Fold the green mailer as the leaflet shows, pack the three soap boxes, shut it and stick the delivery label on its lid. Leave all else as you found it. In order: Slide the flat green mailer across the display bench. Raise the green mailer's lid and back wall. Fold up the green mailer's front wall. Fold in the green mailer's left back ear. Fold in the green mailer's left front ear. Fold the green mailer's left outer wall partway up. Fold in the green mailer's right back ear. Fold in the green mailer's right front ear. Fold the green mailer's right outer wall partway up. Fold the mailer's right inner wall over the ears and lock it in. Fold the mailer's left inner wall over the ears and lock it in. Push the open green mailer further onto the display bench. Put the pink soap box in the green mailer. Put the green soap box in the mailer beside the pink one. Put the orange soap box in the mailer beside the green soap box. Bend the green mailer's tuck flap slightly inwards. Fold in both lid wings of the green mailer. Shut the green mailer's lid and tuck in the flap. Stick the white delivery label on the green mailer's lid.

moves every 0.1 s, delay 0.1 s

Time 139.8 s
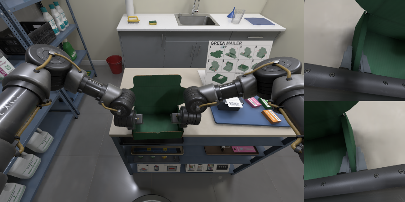C548 R540653352498587549600500504009e594558325 L481652349505587550600493503013e431551328 E500548

L499504501500500506500
L499504501500500503495
L499503501501500502495
L499503501501500501495
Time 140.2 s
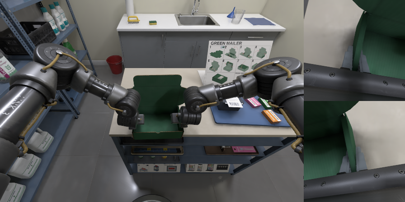C548 R540653352498587548600500504009e594558325 L481652349499587549600499503009e436551328 E500548

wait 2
L500505501
L500507501
L499509501501500502500
L499511501501500505500
L498512501501500507500
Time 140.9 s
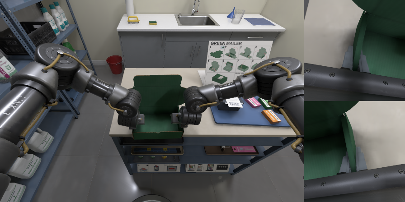C548 R541653352498587548600500504009e594558325 L481652349498587549600501503009e437551328 E500548

L498512501501499509500
L498512501501499511500
L497512501501499513500
L497512501501498514500
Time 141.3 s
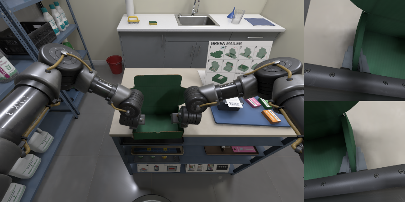C548 R541653352498588548600500504009e595558325 L481652349495587549600504502010e440551328 E500548

L497512500501498515496
L497512500501498515500
L498511500501498514494
L498511500501498511494
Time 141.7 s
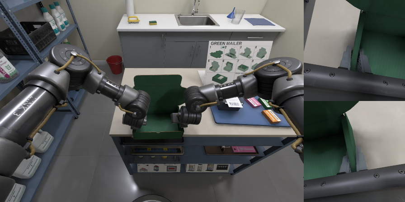C548 R541653352498588548600500504009e595558325 L480652349487586549599514502016e446551328 E500548

hold
hold
R500501502 L499512501500498503506
R499500503503500500500 L499512502501499499500
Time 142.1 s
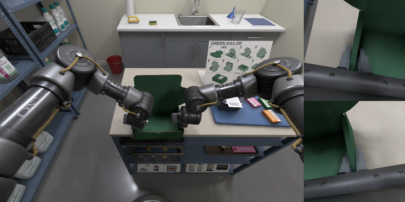C548 R541653352498588548600500504009e595558325 L480652349484586549598518502018e449551328 E500548

R498501503 L500509504502499494500
R497501504501501500500 L500509504503499491500e477512501
L499509504503498488500e467516500
R497501504 L498509504504498488500e467517499
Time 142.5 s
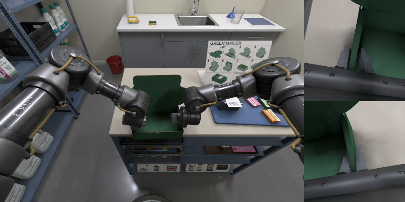C548 R540652352498587549600500504009e593558326 L480653349489588547599511502024e442552329 E500548

L497506505504499492500
L496502504
L497500504
R500502502 L498499503504501500476
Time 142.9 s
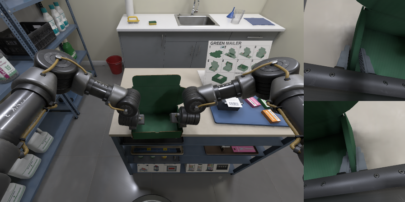C548 R539652352498587550600500503009e593558325 L480653349498588547600500504024e433554328 E500548

hold
L499500501
R501501501
L501502501501501499500
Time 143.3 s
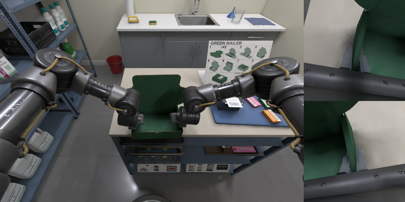C548 R539652352498587550600500503009e593558325 L479652349498587549600500504010e433554328 E500548

R501501501 L501501501
R501500501 L501499501
R501498501 L501497501
R500497501 L501496500
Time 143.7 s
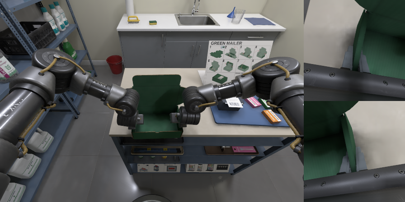C548 R540652352498587550600500503009e593558325 L480652349499587549600500503009e433554327 E500548

R500496500 L501496500
R500497500 L501497499
hold
hold
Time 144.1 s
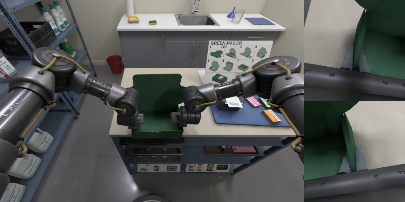C548 R540651352499586550600500503009e593557325 L480651349498587550600500503009e433553328 E500548

hold
B504500501
B516500501
B532500500
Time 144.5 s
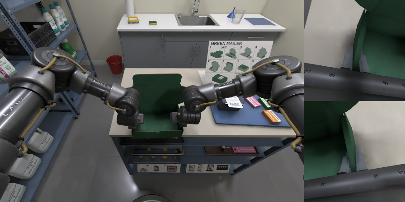C548 R540651353498586550600500503009e593557325 L480651350498587550600500504009e433553328 E500548

B545500500
B552500500
B551500500
B543500500
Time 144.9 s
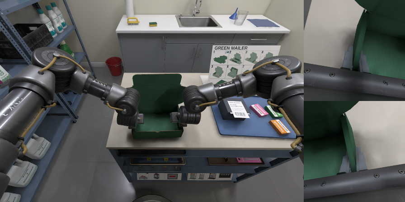C548 R540652352499587550600500503009e593557323 L480652349498587549600500504009e433553326 E500548

B529500500
hold
hold
hold
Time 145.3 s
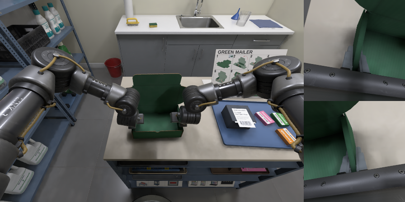C548 R540652352499587550600500503009e593557323 L480652348499587549600500504009e433553326 E500548

hold
L500501502
hold
hold
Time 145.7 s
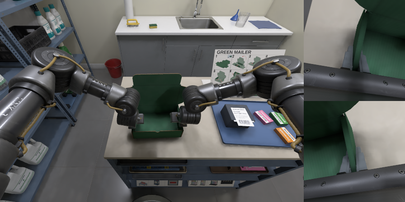C548 R540651352499587550600500503009e593557324 L480651349499587549600500504009e433553327 E500548

hold
L500498498
R497499500 L497499502
R494500503500501500500 L494500506500501500500
